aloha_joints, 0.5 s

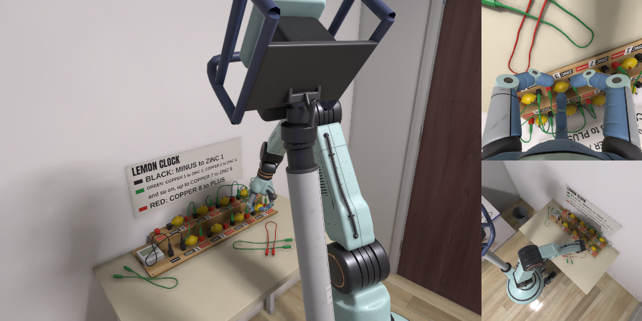R joints 22 10 109 25 45 -82, 442 -118 126, 22 16 -96, 69 67 27, 29, tips 0 -22 133, 19 11 132, -19 11 132. Torso joints 195. Base. Camera -300 563 697, 72 -60 -34, -65 -76 -4
[0.385, 0.177, 1.911, 0.432, 0.785, -1.430, 0.20, 0.000, -0.022, 0.133, 0.019, 0.011, 0.132, -0.019, 0.011, 0.132, 0.195, 0.000, 0.000, 0.000]

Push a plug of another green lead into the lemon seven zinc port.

[0.105, 0.225, 2.047, -0.419, 0.842, -0.826, 0.20, 0.000, -0.023, 0.133, 0.020, 0.011, 0.132, -0.020, 0.011, 0.132, 0.195, 0.000, 0.000, 0.000]
